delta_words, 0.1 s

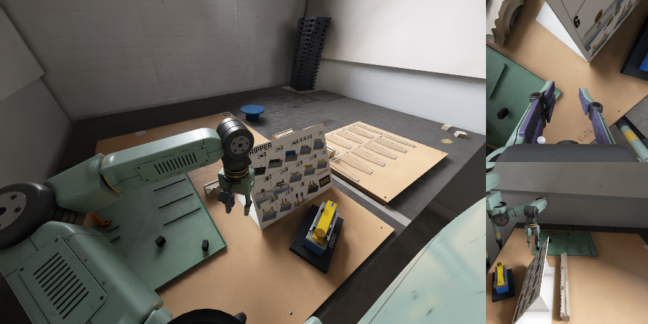R -14 427 317, 2 100 0, 93 -2 -38, 43. Base. Camera 577, 0 62 79, 100 0 0

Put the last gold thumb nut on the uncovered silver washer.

R left 55 down 7 away 15 ccw 16 B500500500
